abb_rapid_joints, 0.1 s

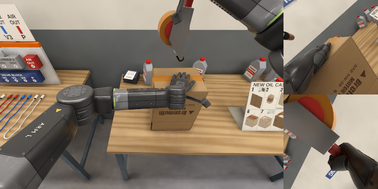R joints 108 21 -74 77 27 -94 -22, 627 -219 1422, 41 -88 -23, 88 45 -13, 0, tips 21 60 107, 20 39 76, 5 39 65, -10 33 62, -22 33 61. L joints 78 -3 -93 78 19 -62 79, 548 -196 1037, 39 -16 -91, -84 35 -42, 30, tips 56 -104 74, 27 -144 97, 4 -153 101, -18 -145 98, -39 -121 88. Torso joints 385. Base. Head 0 43. Camera 77 -2 1482, 72 0 -69, 0 -100 0
T_ROB_R: MoveAbsJ [108.0,21.3,-74.4,77.4,27.5,-94.5,-22.1], vmax, fine, tool0;
T_ROB_R: g_MoveTo 0.0;
T_ROB_R: Set_thumb [21.1,59.9,107.1];
T_ROB_R: Set_index [20.5,39.3,76.3];
T_ROB_R: Set_middle [4.9,39.4,65.4];
T_ROB_R: Set_ring [-10.4,33.3,61.6];
T_ROB_R: Set_little [-22.0,32.7,60.5];
T_ROB_L: MoveAbsJ [78.1,-3.5,-92.6,78.4,18.6,-61.9,78.7], vmax, fine, tool0;
T_ROB_L: g_MoveTo 29.6;
T_ROB_L: Set_thumb [55.7,-103.9,74.3];
T_ROB_L: Set_index [26.9,-143.8,97.0];
T_ROB_L: Set_middle [4.0,-153.2,101.4];
T_ROB_L: Set_ring [-17.5,-144.9,97.5];
T_ROB_L: Set_little [-39.3,-120.5,88.3];
Set_torso [385.0];
Set_base [0.0,0.0,0.0];
Set_head [-0.1,43.5];

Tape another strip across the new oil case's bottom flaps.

T_ROB_R: MoveAbsJ [107.9,12.6,-77.6,73.6,24.7,-97.3,-20.4], vmax, fine, tool0;
T_ROB_R: Set_thumb [24.8,78.0,93.8];
T_ROB_R: Set_index [19.4,33.3,73.1];
T_ROB_R: Set_middle [5.4,41.8,59.3];
T_ROB_R: Set_ring [-10.8,36.1,52.8];
T_ROB_R: Set_little [-21.4,34.7,56.1];
T_ROB_L: MoveAbsJ [77.6,-3.8,-92.9,77.6,18.8,-61.5,78.6], vmax, fine, tool0;
T_ROB_L: g_MoveTo 29.3;
T_ROB_L: Set_thumb [55.6,-103.9,74.3];
T_ROB_L: Set_index [27.0,-143.8,97.1];
T_ROB_L: Set_middle [4.0,-152.2,103.4];
T_ROB_L: Set_ring [-17.6,-144.9,97.5];
T_ROB_L: Set_little [-39.9,-122.3,85.7];
Set_torso [386.3];
Set_head [-0.2,43.5];
